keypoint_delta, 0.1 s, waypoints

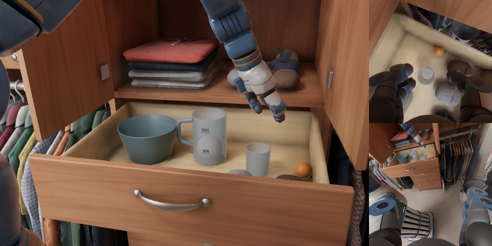R 110 111 12, 13 48 87, 93 25 -28, 115, tips 0 -72 116, 15 70 117, -15 70 117. L 180 278 739, 43 90 10, 24 -1 -97, 55, tips 0 39 116, 15 -38 117, -15 -38 117. Camera 457, -2 38 92, 100 4 0

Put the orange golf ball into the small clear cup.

R500500500 L515522502495499477518499489t500499500i500499500m500499500
